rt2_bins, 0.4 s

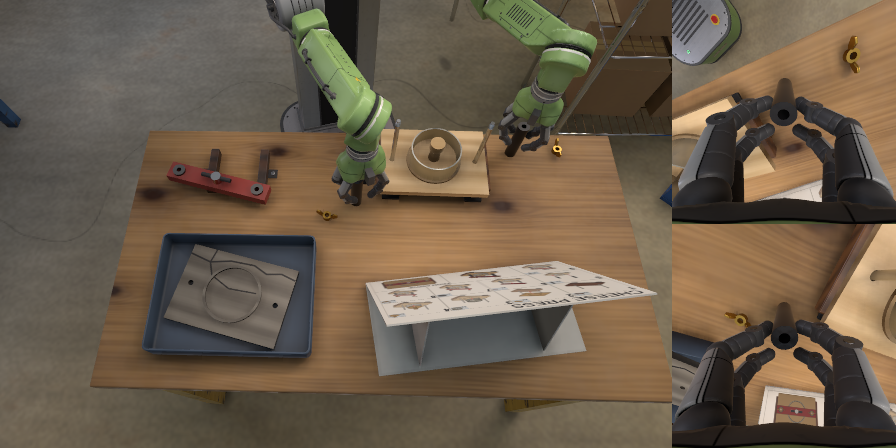R 593 -94 908, 0 0 -100, -12 99 0, 21, tips 18 -18 147, 18 19 147, -18 19 147, -18 -19 147. L 546 290 907, 0 0 -100, 62 79 0, 21, tips 18 18 147, 18 -19 147, -18 -19 147, -18 19 147. Base. Camera 1066 -238 1790, -41 8 -91, 22 98 -2

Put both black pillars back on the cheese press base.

0 128 128 128 128 128 128 248 128 138 121 128 113 119 128 112 119 128 143 119 128 128 128 128 128 128 248 128 118 122 128 144 119 128 143 120 128 112 119 128 128 128
